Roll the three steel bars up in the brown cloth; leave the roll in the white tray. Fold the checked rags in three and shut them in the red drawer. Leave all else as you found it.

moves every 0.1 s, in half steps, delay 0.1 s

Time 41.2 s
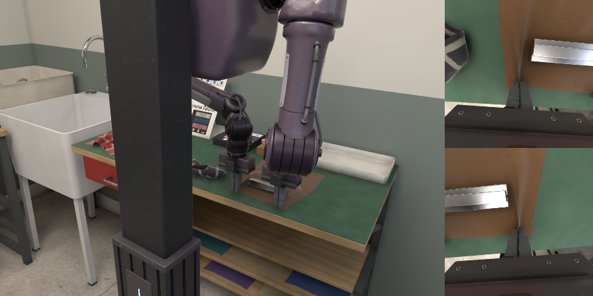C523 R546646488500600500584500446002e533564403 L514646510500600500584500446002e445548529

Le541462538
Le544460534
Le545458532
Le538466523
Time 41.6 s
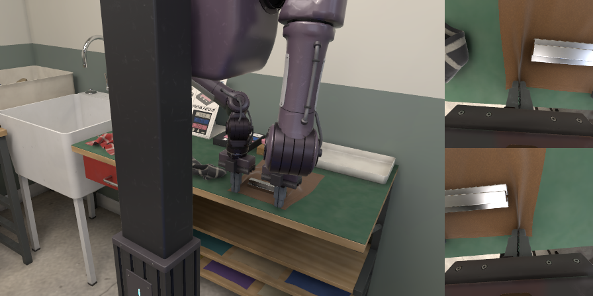C523 R546646488500600500584500446002e533564403 L514646510500600500584500446002e453540537

Re511502499 L498502496
Re525502497
Re528500497
R500502500e527500500
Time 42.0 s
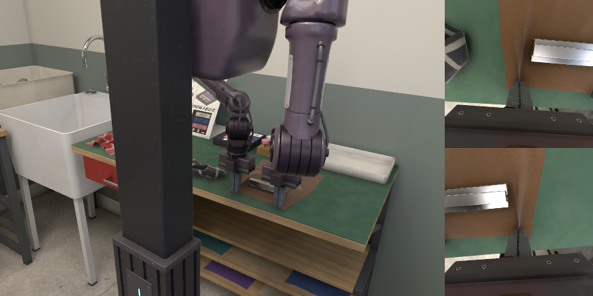C523 R546646488500600500584500446002e537564402 L514646510500600500584500446002e457536540

Re529500504
Re529500506
Re530500507
Re531500509
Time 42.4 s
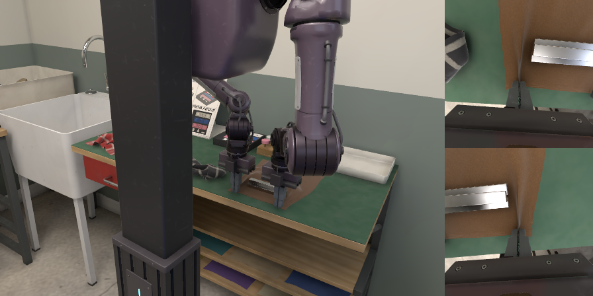C523 R546646488500600500584500446002e542563403 L514646510500600500584500446002e457536540

Re533500513
Re534498514
Re537498517
Re541496520
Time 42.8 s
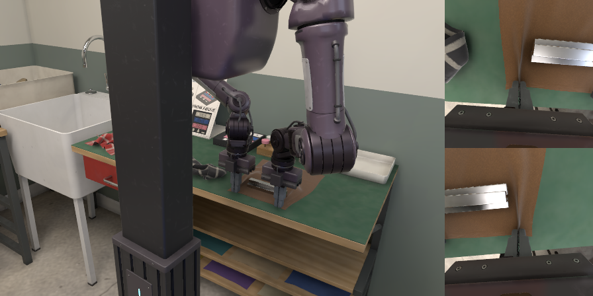C523 R546646488500600500584500446002e550563404 L514646510500600500584500446002e457536540

Re542494522
R498500501e545492524
Re547490528
Re548486530
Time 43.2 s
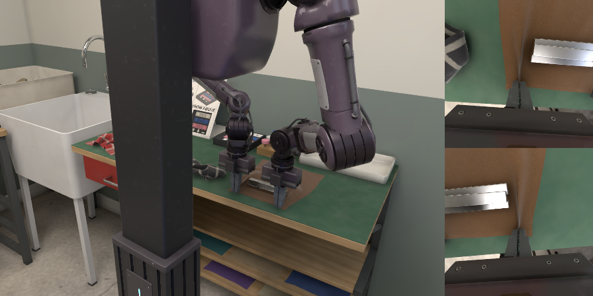C523 R546646488501600500584500446002e559562409 L514646510500600500584500446002e457536540

Re550484533
Re551480535
Re549478536
Re547476537
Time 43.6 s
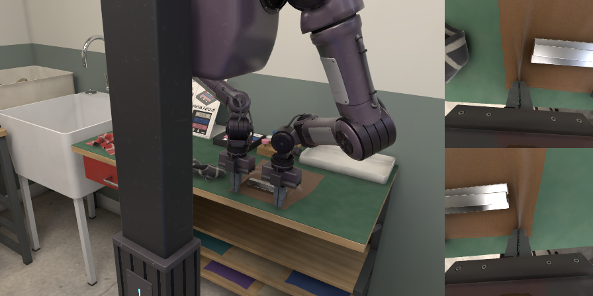C523 R546646488500600500584500446002e570558415 L514646510500600500584500446002e457536540

Re546472540
Re544470543
R499500498e537472540
R499496498499500503500e520484526 L499498498498500501500
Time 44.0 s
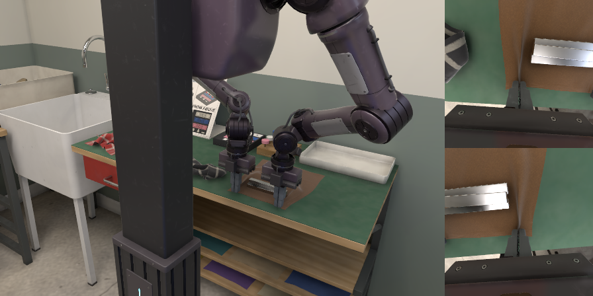C523 R546646488500600500584500446002e580552423 L514646510500600500584500446002e457536540

R500492500497500504500e503494516 L501494497496500502500
R499486503493500504500e499496521 L501486497493500504500
R500478504491500504500e499494530 L502478499490500507500
R502474508488500508500 L502474504488500508500
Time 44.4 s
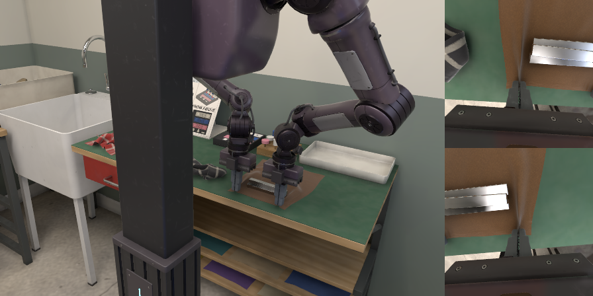C523 R546644489498600496584500446002e583550428 L514644510498600496584500446002e458535541

R504472509487500509500 L505472506487500509500
R505476511485500510500 L508474512485500510500
R509478513485500510500e497484553 L509476513485500510500
R511480517485500510500e503476561 L510480515485500510500
